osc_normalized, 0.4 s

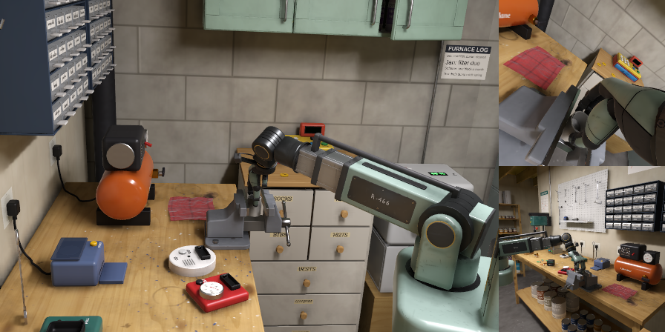R 557 -264 124, 0 0 -100, 35 -94 1, 33, tips 16 19 124, 24 67 126, 6 66 125, -10 43 56. Camera 228 1160 738, 23 -92 -33, -97 -26 5

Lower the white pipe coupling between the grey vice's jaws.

[-0.002, -0.002, -0.046, 0.000, 0.000, 0.000, 0.63, 0.000, 0.000, 0.000, 0.000, 0.000, 0.000, 0.000, 0.000, 0.000, 0.000, 0.000, 0.000]
